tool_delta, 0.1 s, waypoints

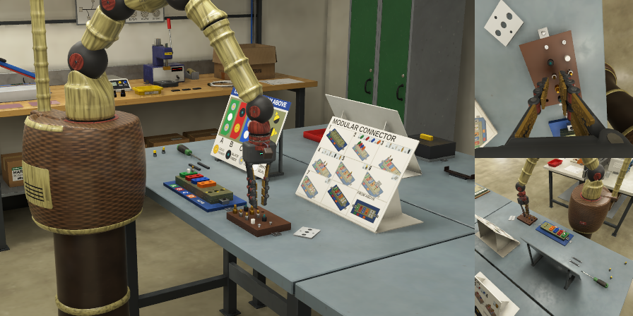R 65 644 1918, 0 100 0, -95 0 -32, 21. Base. Camera 725, 0 26 97, 100 0 0

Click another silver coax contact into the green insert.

R499500518 B500500500
